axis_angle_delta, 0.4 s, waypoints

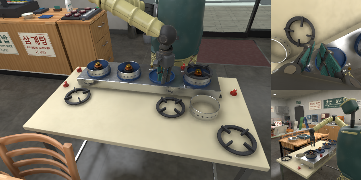R 619 -27 144, -3 -2 -100, -71 -71 3, 19. Base. Camera 1365 30 665, -75 -22 -62, -23 97 -6

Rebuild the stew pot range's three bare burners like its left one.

position: 5.4 13.6 -2.1; rotation: 0.56 -0.83 -0.02 1.1
base: 0.0 0.0 0.0
